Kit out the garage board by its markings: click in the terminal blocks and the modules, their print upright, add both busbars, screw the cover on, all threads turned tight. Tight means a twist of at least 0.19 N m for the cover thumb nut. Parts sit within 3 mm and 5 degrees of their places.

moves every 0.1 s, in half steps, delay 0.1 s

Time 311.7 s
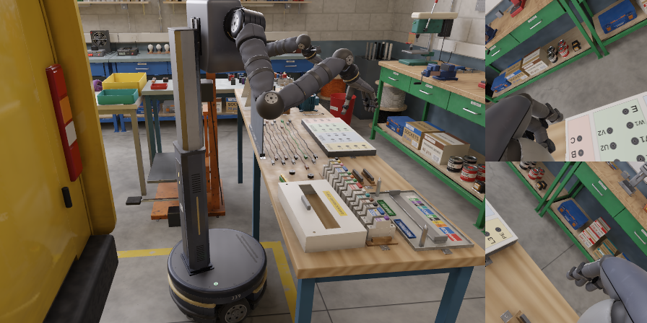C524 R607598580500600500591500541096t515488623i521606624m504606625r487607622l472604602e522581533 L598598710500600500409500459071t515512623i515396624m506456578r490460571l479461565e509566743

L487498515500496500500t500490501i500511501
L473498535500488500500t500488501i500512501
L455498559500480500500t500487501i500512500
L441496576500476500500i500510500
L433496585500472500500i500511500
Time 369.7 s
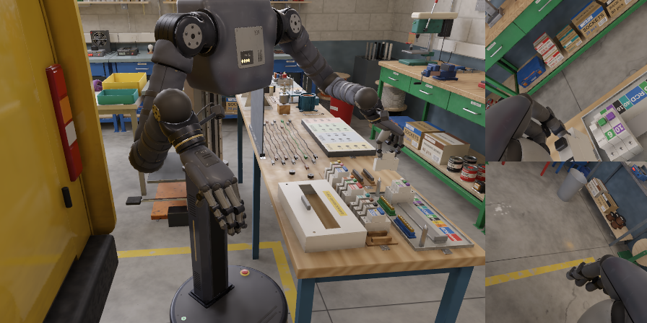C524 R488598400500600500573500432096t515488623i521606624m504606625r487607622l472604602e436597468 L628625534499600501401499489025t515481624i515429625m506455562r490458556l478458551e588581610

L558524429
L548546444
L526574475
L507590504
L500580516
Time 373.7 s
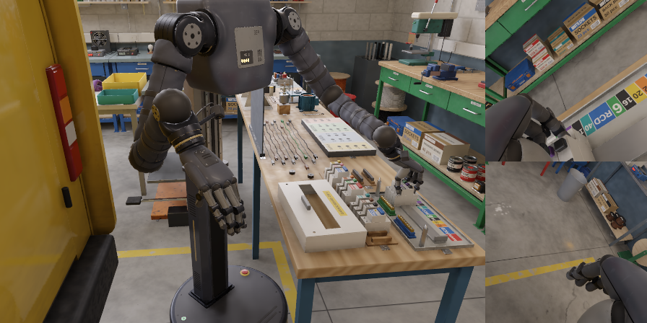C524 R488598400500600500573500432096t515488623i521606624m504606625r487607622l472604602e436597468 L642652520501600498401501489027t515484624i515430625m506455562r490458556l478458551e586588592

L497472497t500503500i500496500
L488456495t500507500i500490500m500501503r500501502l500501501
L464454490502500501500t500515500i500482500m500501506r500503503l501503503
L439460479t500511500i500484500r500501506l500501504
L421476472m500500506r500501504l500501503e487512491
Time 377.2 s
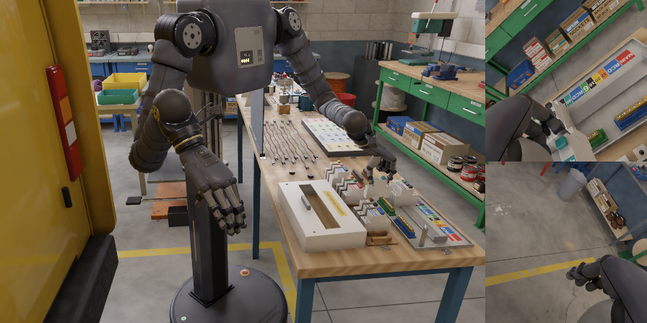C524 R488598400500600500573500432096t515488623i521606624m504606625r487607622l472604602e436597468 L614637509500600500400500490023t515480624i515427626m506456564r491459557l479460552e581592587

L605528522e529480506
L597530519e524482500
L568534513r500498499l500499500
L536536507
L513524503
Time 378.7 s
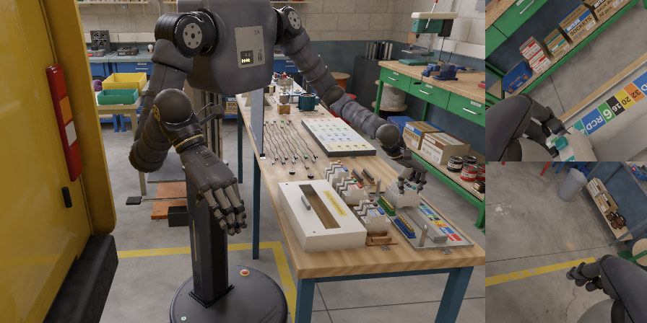C524 R488598400500600500573500432096t515488623i521606624m504606625r487607622l472604602e436597468 L641650516500600500400500491024t515480624i515427625m506455563r490457556l478458551e586588588

L498510499
L497510500
L496514502t501483496
L495518503
L496522505
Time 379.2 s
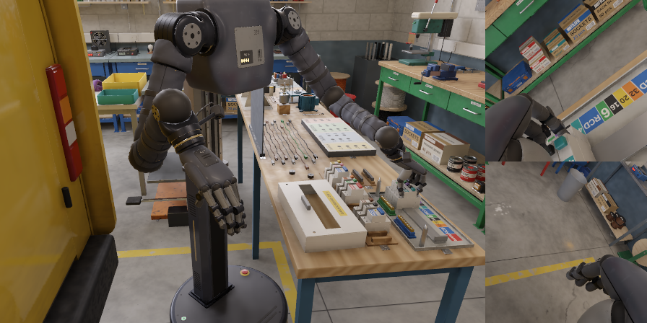C524 R488598400500600500573500432096t515488623i521606624m504606625r487607622l472604602e436597468 L641651515500600499400500491023t514479624i515427625m506455563r490457556l478458551e586588588

L496526505
L495530506
L495534506
L495536506
L492536506
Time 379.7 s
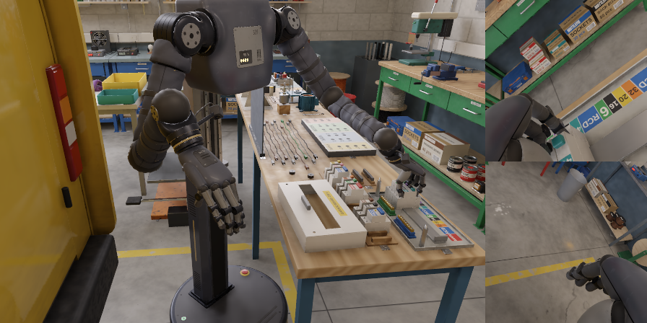C524 R488598400500600500573500432096t515488623i521606624m504606625r487607622l472604602e436597468 L641653515501600499400501491023t514478623i515426625m506455563r490457556l478458551e585589587

L492538506
L504504498500500500500
hold
hold
hold
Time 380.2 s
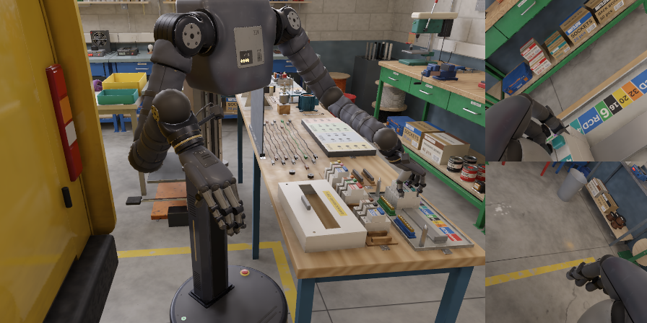C524 R488598400500600500573500432096t515488623i521606624m504606625r487607622l472604602e436597468 L641652515502600498400502491023t513480623i515427625m506455563r490457556l478458551e585589588

hold
L501506498t503482497i502515497
Lt502485498i501512498
L501502498t501494499i501505499
L501498498t500501500i500499500
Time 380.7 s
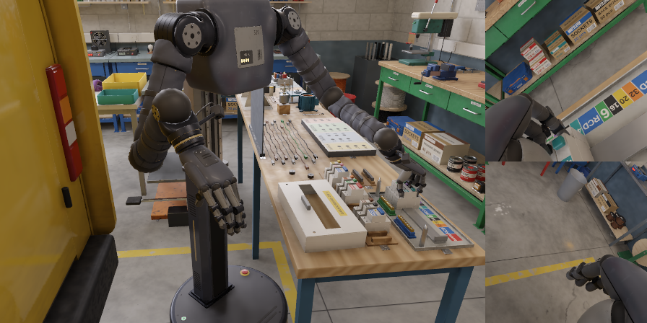C524 R488598400500600500573500432096t515488623i521606624m504606625r487607622l472604602e436597468 L641652515502600498400502491024t513480624i515427625m506455563r490457556l478458551e585589588

L503496500t500502500i500498500
L500490500t500503500i500497500
L497470503t500503500i500496500
L489454509t501511500i500489500m500501505r500501502l500500502
L467454530502500501500t501515500i500485500m500502507r500502506l501502505
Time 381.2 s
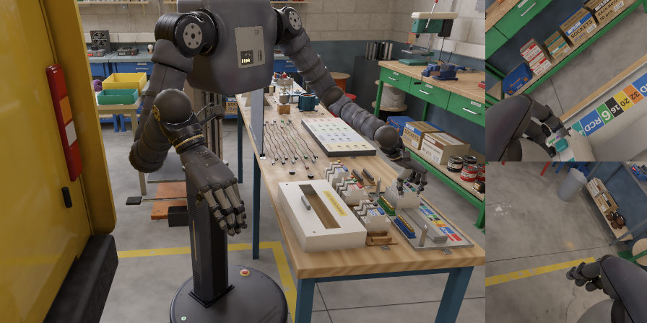C524 R489598400500600500573500432096t515488623i521606624m504606625r487607622l472604602e436597468 L641649515502600498400502491029t513484624i515423625m506455563r490457556l478458551e586588589

L443462551m500502507r500501504l500501503
L430478564t501507500m500500506r500503504l501502505e486492578
L423492568m500499504r500502504e482488577
L422500570500498503500m500499503l501501504e476488574
L423502568l500500502e473486572
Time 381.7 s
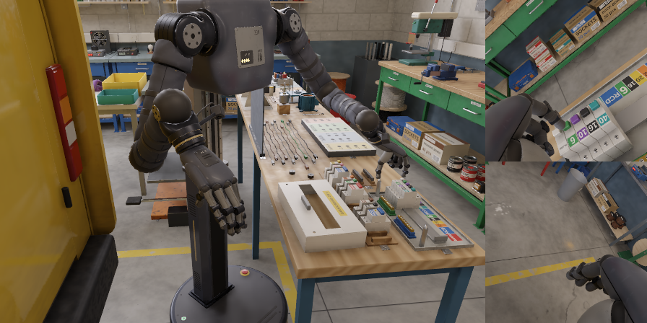C524 R488598400500600500573500432096t515488623i521606624m504606625r487607622l472604602e436597468 L626640529502600499400501491051t515499624i515409625m506457572r490461562l479461557e583586606

L423500568503500503500r500499502e474482570
L423500568l500500501e475478566
L424500567e477474564
L426500565e478470560
L439500553502498501500
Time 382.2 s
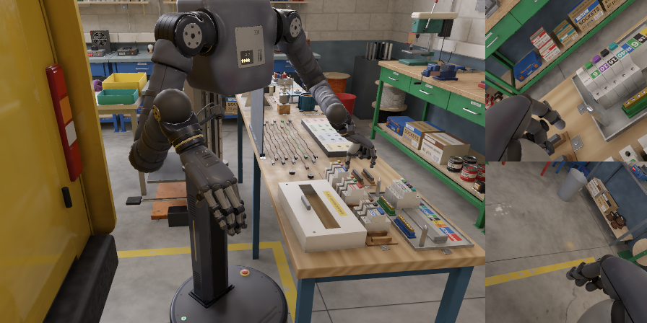C524 R488598400500600500573500432096t515488623i521606624m504606625r487607622l472604602e436597468 L604640547500600500400500491051t515499624i515408625m506457574r490460566l479461560e575581626

L459500536
L480500517
L493502505
hold
hold
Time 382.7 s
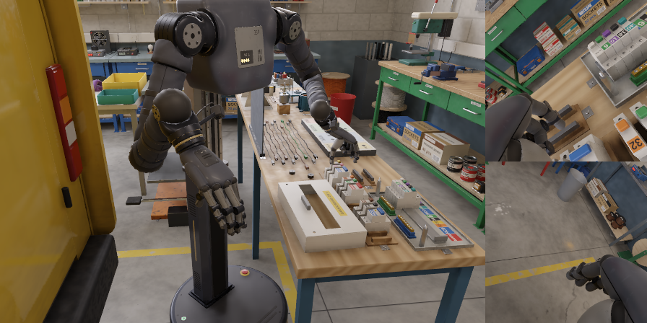C524 R488598400500600500573500432096t515488623i521606624m504606625r487607622l472604602e436597468 L595640556500600500401500490051t515499624i515408625m506457574r490460566l479461560e572577633

L502516501t500495500i500505500
L500534503t500486500i500514500
L499544502i500514500
L499544502t500488500i500513500
L500532500t500490500i500505500
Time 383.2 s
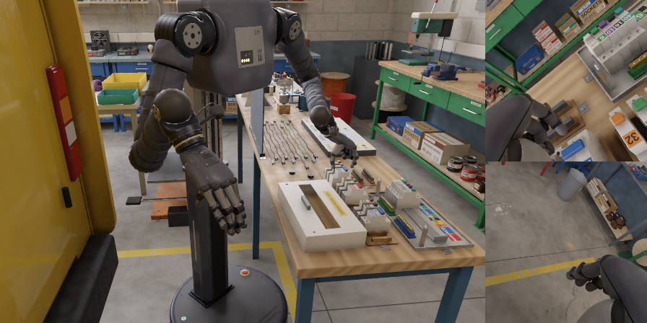C524 R488598400500600500573500432096t515488623i521606624m504606625r487607622l472604602e436597468 L595646556500600500401500490035t515488624i515420625m506457574r490460566l479461560e570579632

L500518500i500504500
L500508500t500503500i500501500
Lt501498500i501506500l500500499
L500502500t501491498i502513498m500500497r500500497l500500497
Lt501485498i502516497l501500497
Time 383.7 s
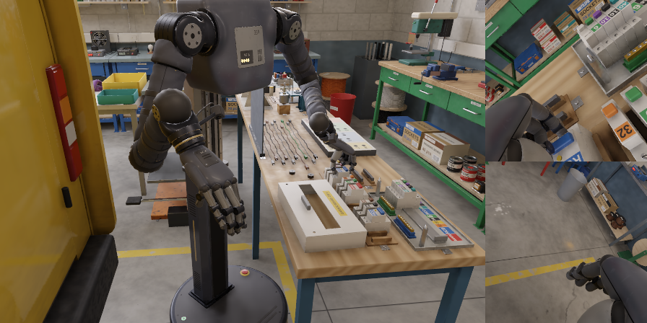C524 R488598400500600500573500432096t515488623i521606624m504606625r487607622l472604602e436597468 L595651556500600500401500490027t515483624i515426625m506457574r490460566l478461560e569580631

L500496500m500500497r500500497
L500476500t502483497i502517496m500500497r500500497l501499498e512488505
L500450500t502482496m500500497l501500498e519480508
L503422497i502517496m500500497r500500497l500500498e523476510
L508404491t501482496m500500497r500500497l500500498e527478505
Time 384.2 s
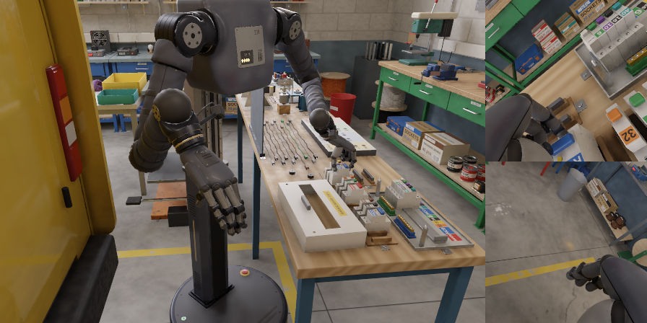C524 R489598400500600500573500432096t515488623i521606624m504606625r487607622l472604602e436597468 L594646556500600500401500490024t515481624i515428625m506457569r490460561l479460555e571578632

L530420468e528498479
L555450442t501483497i502518496m500500497r500499497l500499498e529524448
L571474424e529536430
L576488417e528536421
L576492417m500499498r499499499l500499499e529528417
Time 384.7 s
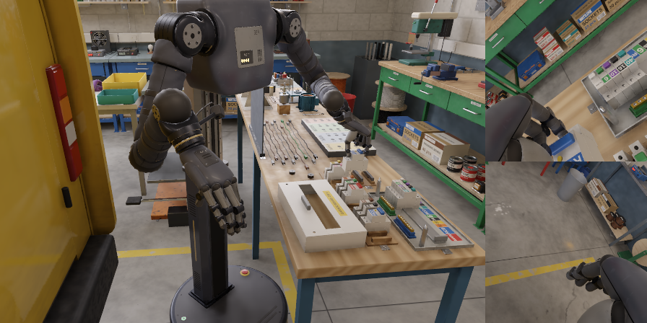C524 R488598400500600500573500432096t515488623i521606624m504606625r487607622l472604602e436597468 L605629545500600500401500490024t515481624i515428625m506456565r490459557l479459552e578580623

L573492421e529522417
L573492421e527516416
L573492421i502517496r500498499l500500499e526508414
L575492419e527500413
L573496421
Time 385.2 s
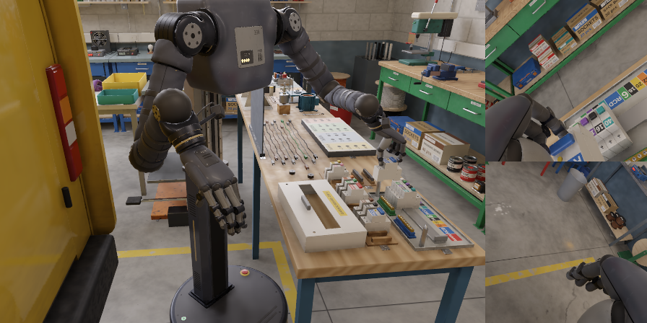C524 R488598400500600500573500432096t515488623i521606624m504606625r487607622l472604602e436597468 L626627523499600501401499490024t515481624i515429625m506456563r490458556l478458551e586586600

L570510428
L562530440
L536564470
L510590501
L498584514
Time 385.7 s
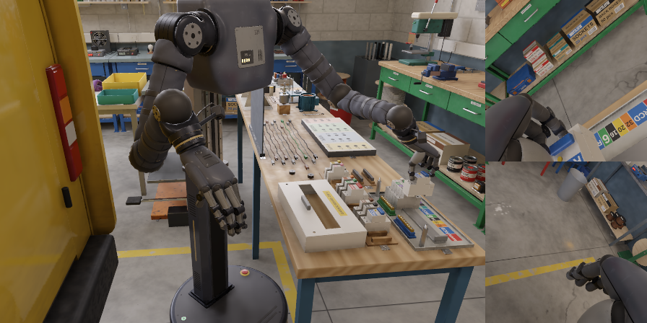C524 R489598400500600500573500432096t515488623i521606624m504606625r487607622l472604602e436597468 L643634506499600501401499490024t515481624i516429625m506456563r490457556l478459551e590585579

L497558513e490510505
L499530507
hold
L499500502
hold
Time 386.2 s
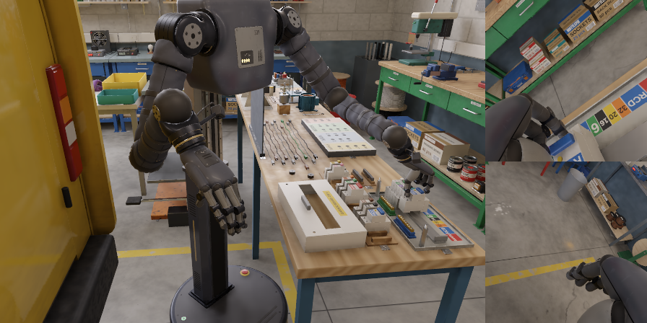C524 R489598400500600500573500432096t515488623i521606624m504606625r487607622l472604602e436597468 L643648508500600500401500490024t515481624i516429625m506456563r490457556l478459551e587588579

hold
L499502504
L498504509
L498506509
L498506506498500499500
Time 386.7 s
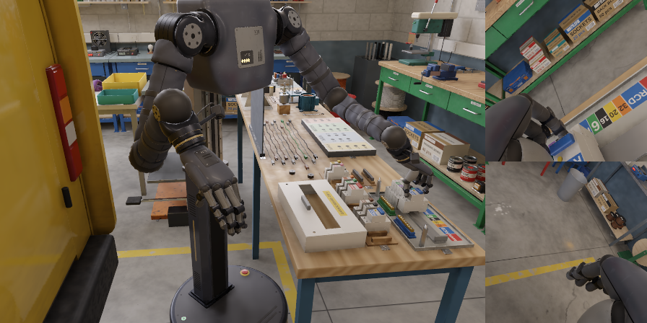C524 R489598400500600500573500432096t515488623i521606624m504606625r487607622l472604602e436597468 L642649509500600500401500490024t515481624i516429625m506456563r490457556l478459551e587588580

L497508503
L499510502
L499512502
L499510502
L497512503
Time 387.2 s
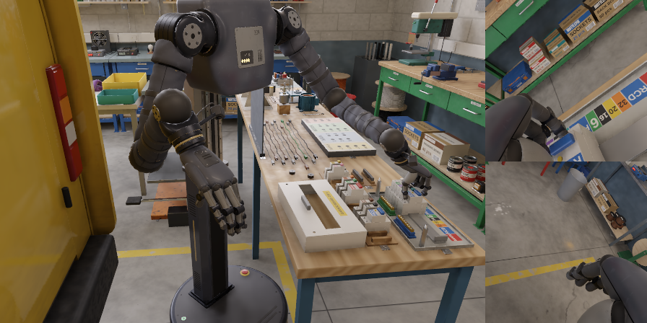C524 R488598400500600500573500432096t515488623i521606624m504606625r487607622l472604602e436597468 L642651509500600500401500490024t515481624i516429625m506456563r490457556l478459551e586589581

L496516505
L496520505
L496524505
L495528506
L493532505
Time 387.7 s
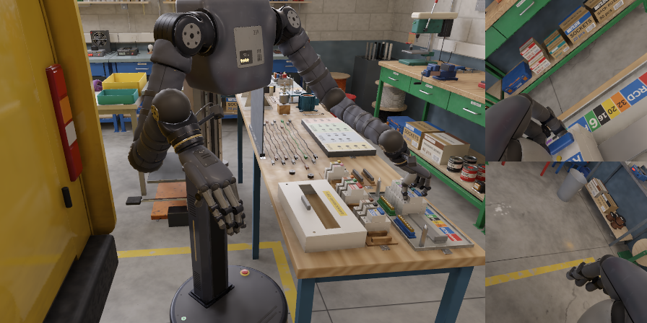C524 R488598400500600500573500432096t515488623i521606624m504606625r487607622l472604602e436597468 L642652509501600499401501490024t515481624i516428625m506456563r490457556l478459551e586589580

L492536506
L492536506
L491540508
L506502500500500500500
hold
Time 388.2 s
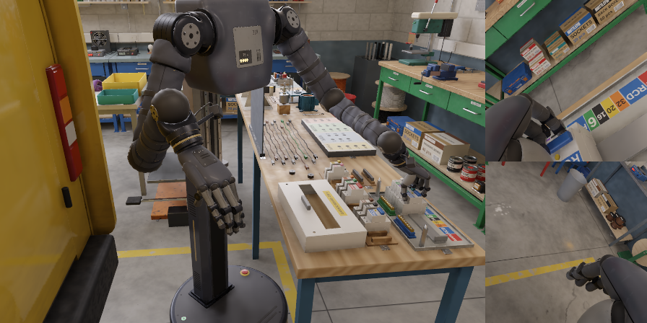C524 R488598400500600500573500432096t515488623i521606624m504606625r487607622l472604602e436597468 L642653509502600498401502490024t515480624i515428625m506456563r490457556l478459551e585589580

hold
L500504500
hold
hold
L501500498t501484497i501512497
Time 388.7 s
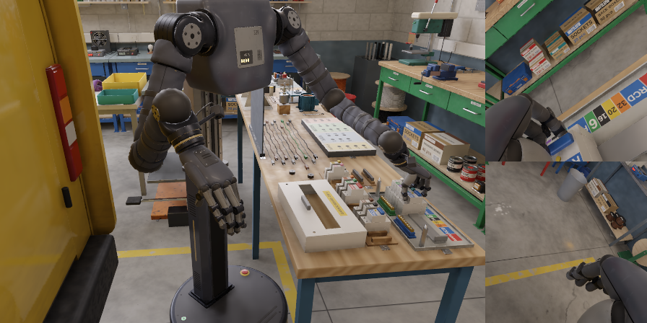C524 R488598400500600500573500432096t515488623i521606624m504606625r487607622l472604602e436597468 L642652509502600498401502490025t515482624i515429625m506456563r490457556l478459551e585589581

L500496500t501494499i501505499
L501492498t500501500i500499500
L500486500500500500500t500502500i500498500
L496466502t500503500i500497500
L485452508t500504500i500496500
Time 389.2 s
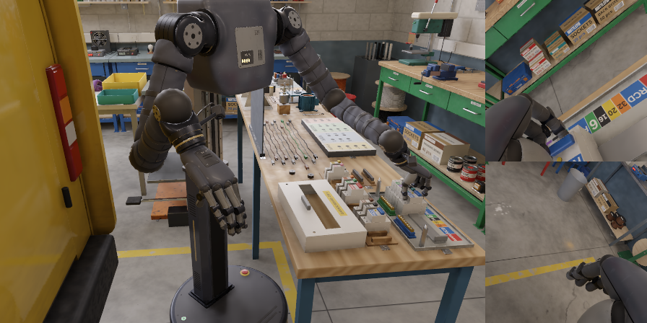C524 R489598400500600500573500432096t515488623i521606624m504606625r487607622l472604602e436597468 L643651509502600498401502490028t515484624i515428625m506456563r490457556l478459551e585589581

L458454522t500510500i500488500m500501505r500501502l500501501
L430464535502500501500t500514500i500482500m500501506r500502506l501502505e490504555
L414480545t501511500m500499507r500502504l501501504e482506561
L406494549m500500506r500503504l501501503e473508559
L405502550502500504500t500501500m500500505r500501505l500500502
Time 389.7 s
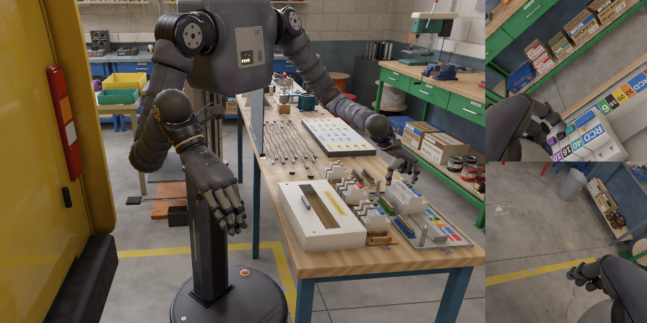C524 R489598400500600500573500432096t515488623i521606624m504606625r487607622l472604602e436597468 L629640516502600499401502490049t515497625i515410626m506456569r490459560l478460555e584589593

L406502549
L407500547m500500502l500500502
L411502545502500501500r500500502
L430502535r500500501l500500502e480500533
L454500523502500501500
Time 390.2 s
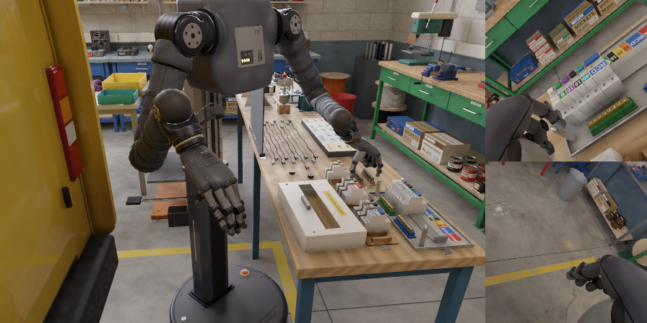C524 R488598400500600500573500432096t515488623i521606624m504606625r487607622l472604602e436597468 L603640529500600499401500490052t515499624i515408625m506456574r490460565l478461557e574592607

L477500512
Ll501500501
hold
hold
L499518502t501496500i500505500
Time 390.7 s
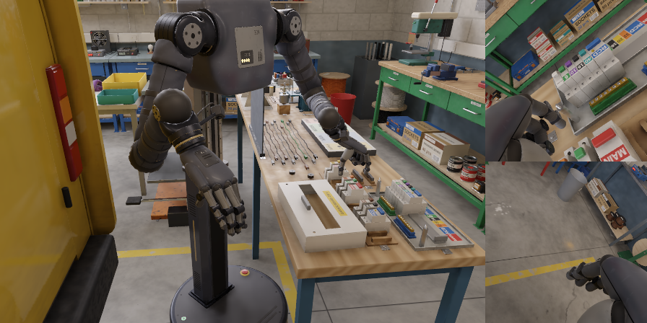C524 R489598400500600500573500432096t515488623i521606624m504606625r487607622l472604602e436597468 L597640532500600500401500490051t515499625i515408625m506456574r490460566l479461559e572591610

L499536502t501489500i500512500
L499544502t500489500i499512500
L500544500t500489500i500512500
L500534500t500490500i500511500
L500520500t500491500i500505500
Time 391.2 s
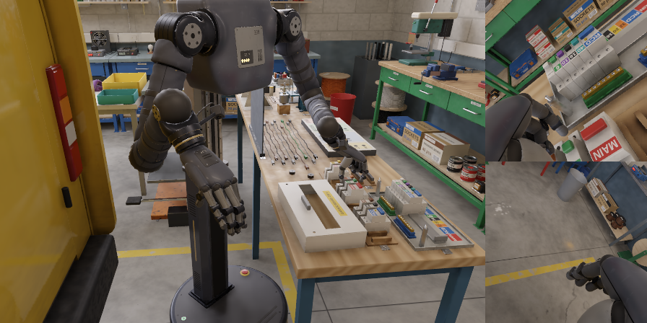C524 R488598400500600500573500432096t515488623i521606624m504606625r487607622l472604602e436597468 L597649532500600500401500490034t515487625i515421625m506456574r490460566l479461559e570593610

L500508500t500497500i500502500
L499502502t500499499i500505499
Lt501493499i502512498m500500497r500500497l500500498
Lt501487497i502518496
L500496500t501486498i502515497m500500497r500500497l501500497
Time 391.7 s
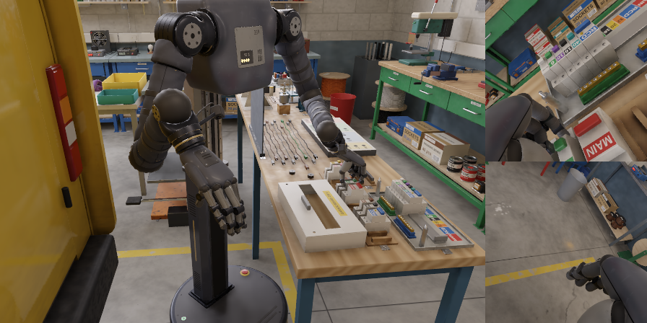C524 R488598400500600500573500432096t515488623i521606624m504606625r487607622l472604602e436597468 L597652532500600500401500490025t515482624i515427625m506456573r490460565l479461559e569593610

L500480500t501482496i501517496m500500497r500500497
L500456500m500500497r500500497l501499498
L500428500m500500497r500500497l500500498e521488500
L501408498t501483497m500500497r500500497l500500498
L512404492502500501500
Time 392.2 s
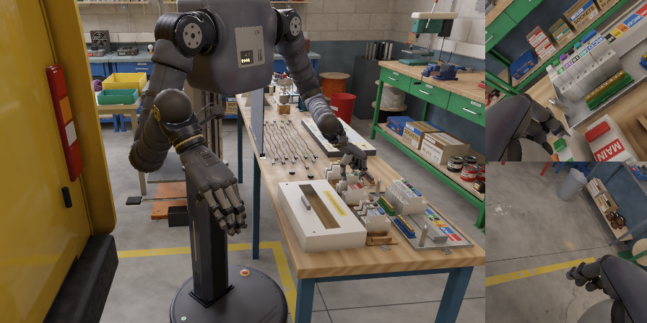C524 R488598400500600500573500432096t515488623i521606624m504606625r487607622l472604602e436597468 L597642532500600500401500489024t515481624i514429625m506456568r490460561l479460555e571592611

L524414484i503517496m500500497r500499497l500499498
L547448464
L570482446e535496443
L582500438m500499498r499499499l500499499e536494439
L585506438e529494438
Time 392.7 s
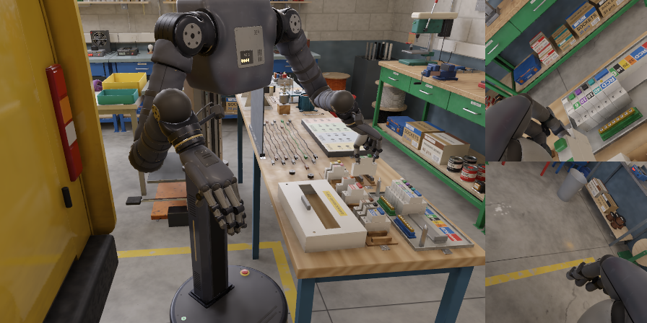C524 R488598400500600500573500432096t515488623i521606624m504606625r487607622l472604602e436597468 L607625525499600501401499490024t515481624i515429625m506456565r490459557l479459552e579590602

L582508438e525492437
L582506438r500498499l500500499e525488437
L582506438e525486434
L580508440
L575522446
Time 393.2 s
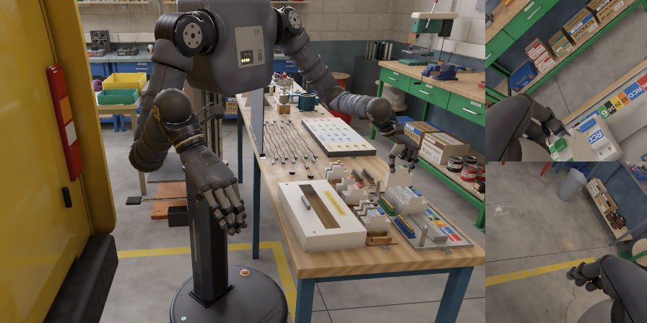C524 R488598400500600500573500432096t515488623i521606624m504606625r487607622l472604602e436597468 L630627508499600501401499489024t515481624i515429625m506455563r490457556l478458551e587587583

L566540457
L538568480
L511586502
L500576513
L498552511
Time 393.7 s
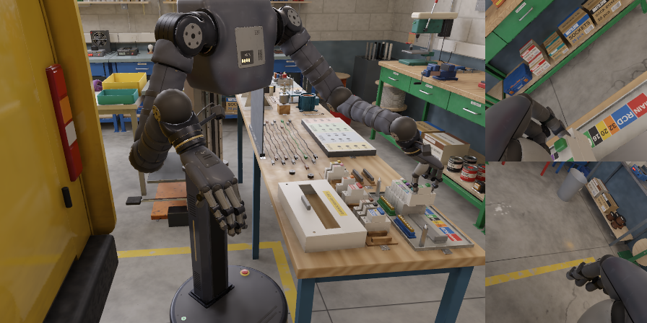C524 R489598400500600500573500432096t515488623i521606624m504606625r487607622l472604602e436597468 L643641499499600501401499489024t515481624i515429625m506455563r490457556l478459551e588586571

L498528506
hold
hold
hold
L499500502
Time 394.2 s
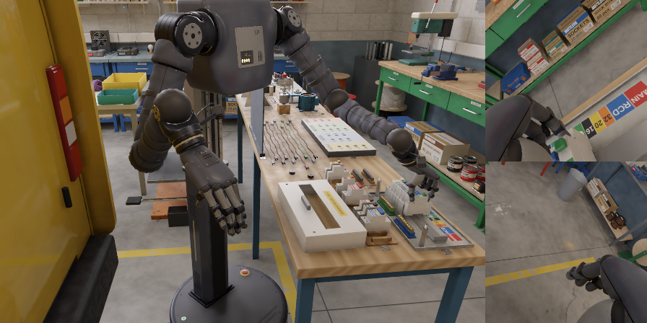C524 R489598400500600500573500432096t515488623i521606624m504606625r487607622l472604602e436597468 L643648500499600500401499490024t515481624i515429625m506455563r490457556l478459551e586588571

L499502504
L499506507498500499500
L499506507
L499508504
L499510502
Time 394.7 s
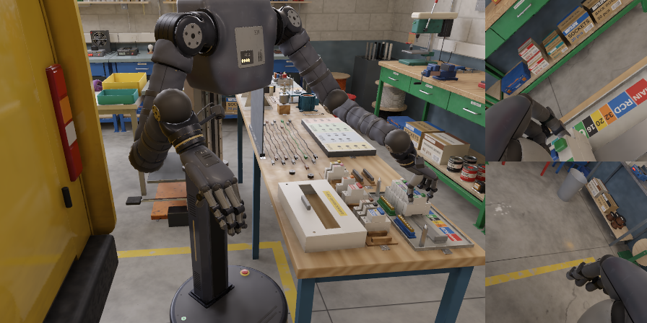C524 R489598400500600500573500432096t515488623i521606624m504606625r487607622l472604602e436597468 L643649502500600500401500490024t515481624i515429625m506455563r490457556l478459551e585588573

L497512500e503498500
L499510502
L499510502
L497512503
L497516503
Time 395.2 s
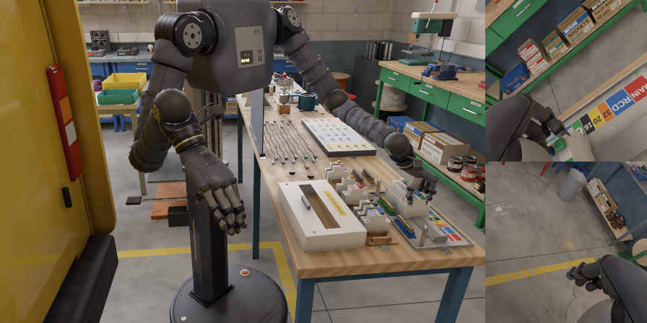C524 R488598400500600500573500432096t515488623i521606624m504606625r487607622l472604602e436597468 L643651502500600500401500490024t515481624i515429625m506455563r490457556l478459551e586588573

L497520503
L496524502
L496528505502500501500
L495532506
L494536508
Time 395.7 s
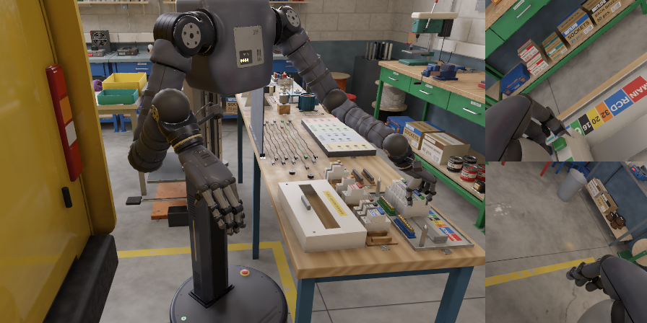C524 R488598400500600500573500432096t515488623i521606624m504606625r487607622l472604602e436597468 L643652501501600499401501490024t515481624i515429625m506455563r490457556l478459551e585588572

L494538508
L492540506
L504504498500500500500
hold
hold
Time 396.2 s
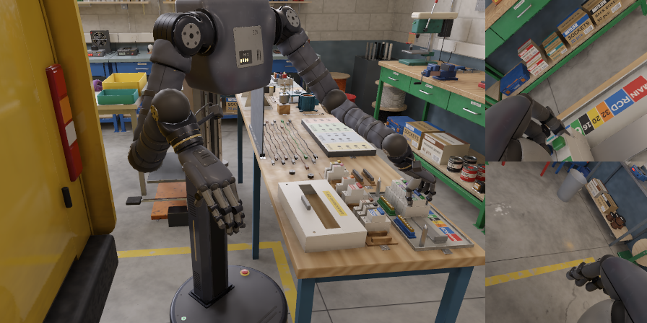C524 R488598400500600500573500432096t515488623i521606624m504606625r487607622l472604602e436597468 L643652502501600498401501489024t514481624i515428625m506455563r490457556l478459551e585589572

hold
hold
hold
L501502498t502486498i502512498
L501496498t501495500i501504500
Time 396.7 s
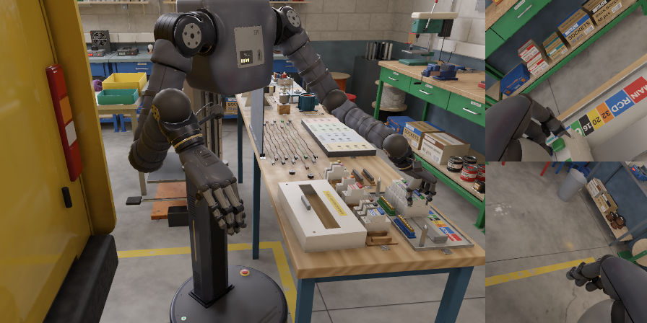C524 R488598400500600500573500432096t515488623i521606624m504606625r487607622l472604602e436597468 L643652502502600498401501489025t514482624i515429625m506455563r490457556l478459551e585589572

L501494498t500501500i500499500
L500488497t500502500i500498500
L493466496t500503500i500497500
L481446494t500504500i500496500
L447452489502500501500t501511500i500486500m500501505r500502504l500501504
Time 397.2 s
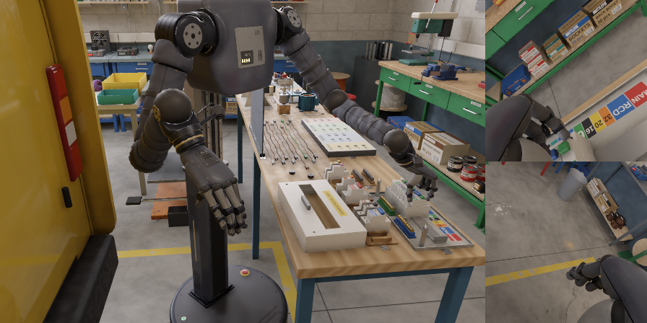C524 R489598400500600500573500432096t515488623i521606624m504606625r487607622l472604602e436597468 L642647501502600498401501489030t514485624i515426625m506455563r490457556l478459551e585589573

L416468481t501514500i500483500m500502507r500501503l500501503
L397484475502500501500t501510500m500502508r500502507l501502506e474518494
L391494473503500503500t500505500m500500506r500500504l500500503
L391500473m500499504r500500504l500500503
L396500474i500499500r500500502l500500502
